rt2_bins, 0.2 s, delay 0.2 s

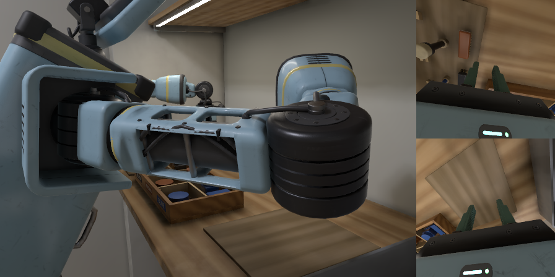R 441 -341 141, 0 0 -100, -36 -93 0, 48. L 612 311 94, -1 0 -100, -13 -99 0, 31. Base. Camera -32 -761 358, 51 84 -19, 85 -53 -4

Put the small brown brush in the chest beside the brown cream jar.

0 128 128 128 128 128 128 143 134 140 119 128 128 128 184 128 128 128
